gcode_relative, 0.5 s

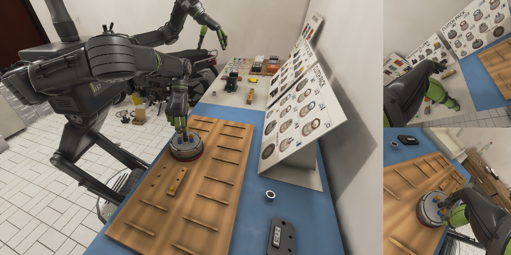R 442 -61 107, 1 0 -100, 3 -100 0, 23, tips 15 28 124, 24 66 125, 6 66 125, -10 41 66, -22 39 59. L 495 293 317, 0 0 -100, -100 0 0, 96, tips 15 12 123, 21 -106 124, 4 -106 125, -13 -107 122, -28 -104 102. Base. Camera 624 -566 505, -23 77 -60, 97 24 -7

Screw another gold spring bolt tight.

T1 G91 G1 X-1.0 Y-0.5 Z-0.2 A-0.2 B0.2 C62.5 S22.9
T2 G91 G1 X0.1 Y-0.3 Z0.0
